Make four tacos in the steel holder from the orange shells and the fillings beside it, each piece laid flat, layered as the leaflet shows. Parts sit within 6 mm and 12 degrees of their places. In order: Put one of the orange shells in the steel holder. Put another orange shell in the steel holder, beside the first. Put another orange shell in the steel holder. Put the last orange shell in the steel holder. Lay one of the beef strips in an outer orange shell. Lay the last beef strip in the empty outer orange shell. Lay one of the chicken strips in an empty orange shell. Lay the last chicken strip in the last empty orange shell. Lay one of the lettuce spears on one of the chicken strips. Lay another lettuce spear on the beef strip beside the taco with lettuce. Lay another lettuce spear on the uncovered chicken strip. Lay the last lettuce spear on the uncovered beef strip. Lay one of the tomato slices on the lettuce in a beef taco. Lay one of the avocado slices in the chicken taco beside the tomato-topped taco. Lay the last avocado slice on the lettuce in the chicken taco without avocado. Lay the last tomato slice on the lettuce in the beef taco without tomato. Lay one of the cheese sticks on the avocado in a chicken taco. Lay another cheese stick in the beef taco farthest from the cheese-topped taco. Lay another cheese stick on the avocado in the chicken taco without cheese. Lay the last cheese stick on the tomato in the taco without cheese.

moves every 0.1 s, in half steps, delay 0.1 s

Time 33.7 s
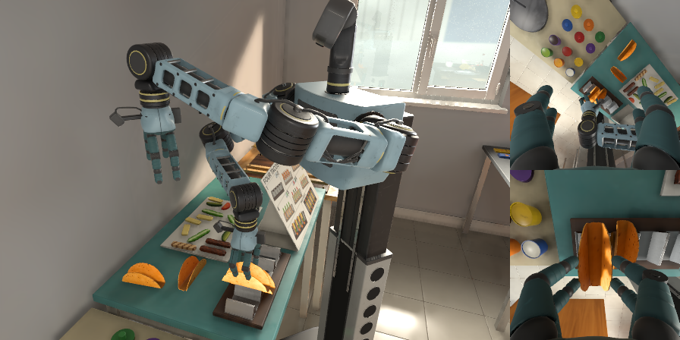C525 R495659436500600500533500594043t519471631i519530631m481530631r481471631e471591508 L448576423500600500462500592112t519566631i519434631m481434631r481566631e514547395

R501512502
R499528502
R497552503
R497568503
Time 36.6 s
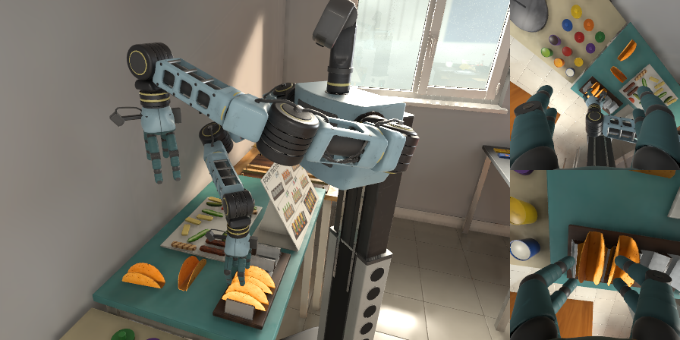C525 R487665442500600499508501600054t519465631i519535631m481535631r481465631e468590515 L448576423500600500462500592112t519566631i519434631m481434631r481566631e514548395

R417500565502412499500
R417500565501412502500
R416500563501412502500
R416502563501412502500
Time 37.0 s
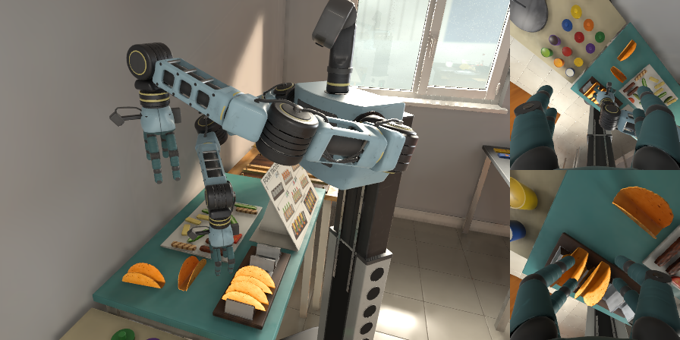C525 R473665451501600500462501592054t519465631i519535631m481535631r481465631e464586525 L448576423500600500462500592112t519566631i519434631m481434631r481566631e514547395

R417502565500412500500
R419502564500414500500
R422500561500418500500
R429500555501424502500e496476537
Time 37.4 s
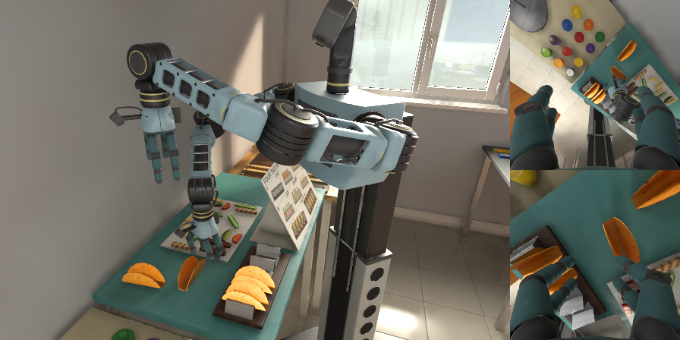C525 R460666461501600500424501565054t519465631i519535631m481535631r481465631e463582534 L448576423500600500462500592112t519566631i519434631m481434631r481566631e514547395

R444500544501440502500
R461500530501456502500
R478500517
R490498509500488500500
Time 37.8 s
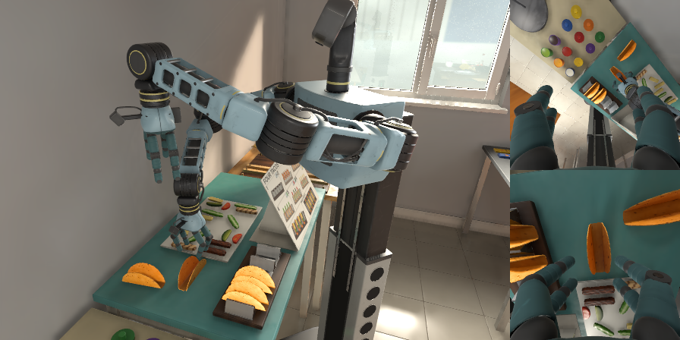C525 R451666468500600500407500538054t519465631i519535631m481535631r481465631e463580537 L448576423500600500462500592112t519566631i519434631m481434631r481566631e514547395

hold
hold
hold
hold
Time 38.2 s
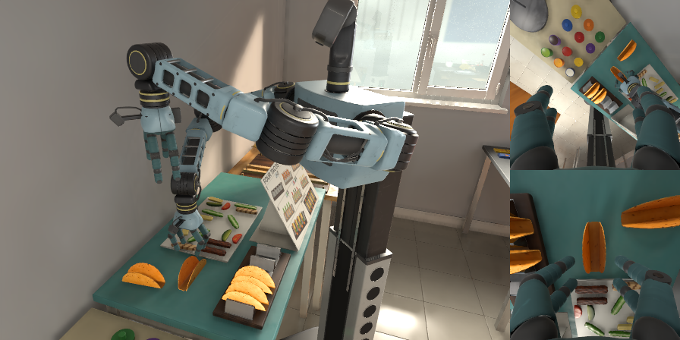C525 R450666469501600500406501535054t519465631i519535631m481535631r481465631e463580538 L448576423500600500462500592112t519566631i519434631m481434631r481566631e514547395

R504514499t500496500i500504500m500504500r500496500
R503532497
R503556497502498499500i500503500m500503500
R503570497t500499500
R504570499
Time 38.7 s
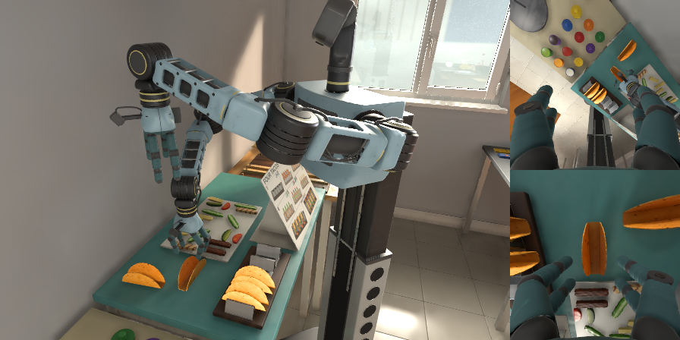C525 R450672468501600500406501534060t519461631i519538631m481538631r481462631e463583535 L448576423500600500462500592112t519566631i519434631m481434631r481566631e514547395

R504558499
R504536501499500502500
hold
hold
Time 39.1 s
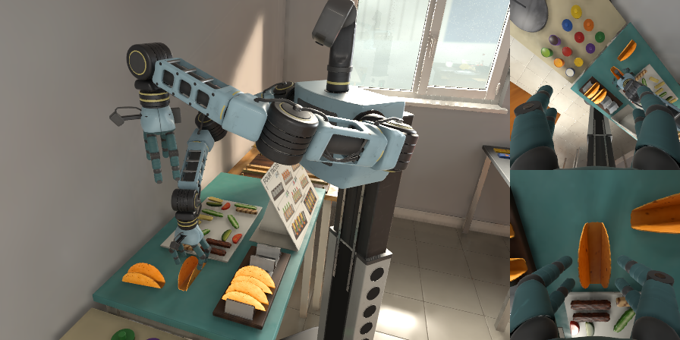C525 R451680468501600501406501534061t519461631i519538631m481538631r481462631e465587533 L448576423500600500462500592112t519566631i519434631m481434631r481566631e514547395

hold
hold
Rt500505500i500495500m500495500r500505500
hold
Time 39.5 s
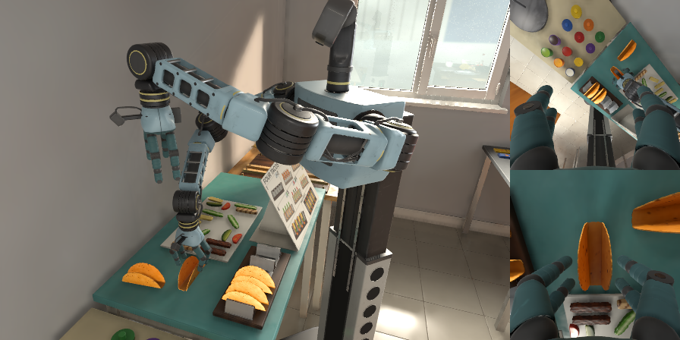C525 R451681468500600500406500534059t519462631i519538631m481538631r481462631e465587533 L448576423500600500462500592112t519566631i519434631m481434631r481566631e514547395

Rt500505500i500495500m500495500r500505500
Rt500505500i500495500m500495500r500505500
Rt500505500i500495500m500495500r500505500
Rt500505500i500495500m500495500r500505500
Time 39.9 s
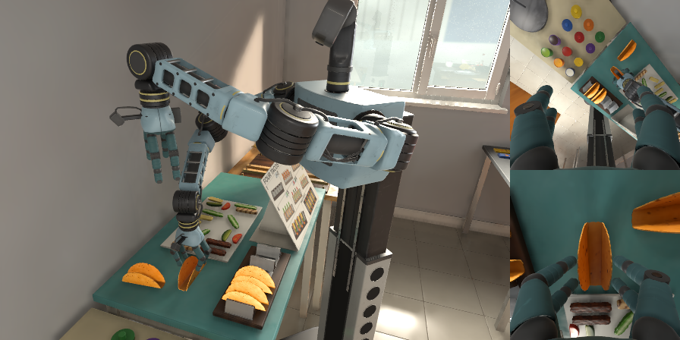C525 R451681468500600500406500534046t519469631i519531631m481531631r481468631e465587533 L448576423500600500462500592112t519566631i519434631m481434631r481566631e514547395

Rt500505500i500495500m500495500r500505500
Rt500501500i500497500m500497500r500502500
Rt500504499i500492499m500492499r500507499
Ri500491498m500492498
R502498499t500505499i500492498
R502486499
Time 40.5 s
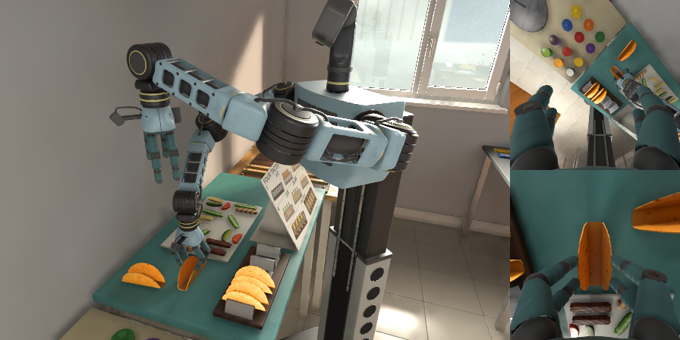C525 R451681468500600500406500534043t519470631i519529631m481529631r481470631e465587533 L448576423500600500462500592112t519566631i519434631m481434631r481566631e514547395

R502466499
R502432499
R504400501500502500500
R521386502500516500500
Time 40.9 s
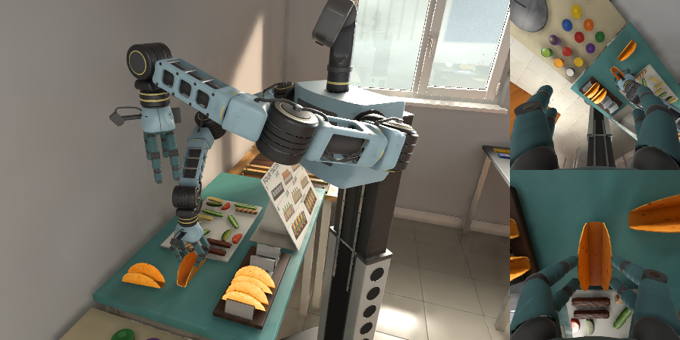C525 R451673468500600500406500534043t519470631i519530631m481529631r481470631e463583535 L448576423500600500462500592112t519566631i519434631m481434631r481566631e514547395

R542388500500532500500
R569420500502554499500
R588454501501570498500
R601482501501580498500
